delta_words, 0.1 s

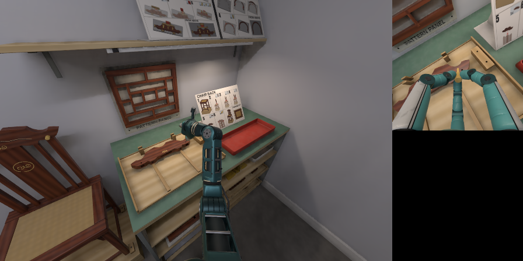R -50 439 592, -24 68 69, 80 55 -25, 9, tips 0 -12 152, 12 7 152, -10 6 152. Base. Head 67 36. Camera 607, 0 59 81, 100 0 0

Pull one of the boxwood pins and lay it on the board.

R left 1 close 9t500515492i482490488m519489487 B508500505 E499500
